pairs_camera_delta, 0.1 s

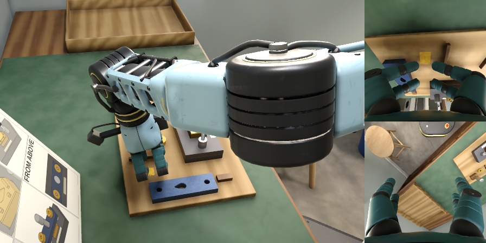R 129 -412 869, -4 78 63, -47 54 -70, 112, tips 19 -66 131, 19 66 131, -19 66 131, -19 -66 131. L -52 88 696, 22 73 65, -16 -63 76, 19, tips 19 18 109, 19 -18 109, -19 -18 109, -19 18 109. Camera 1334, 4 -78 -63

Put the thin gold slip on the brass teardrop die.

R: position x=+0 y=+0 z=+0 rotation rx=-0.1 ry=+0.1 rz=+0.1 | L: position x=+0 y=+6 z=+6 rotation rx=+0.0 ry=-0.1 rz=+0.1 grip=-1 thumb thumb_x=+0 thumb_y=-1 thumb_z=+0 index index_x=+0 index_y=+0 index_z=+0 middle middle_x=+0 middle_y=-1 middle_z=+0 ring ring_x=+0 ring_y=+0 ring_z=+0
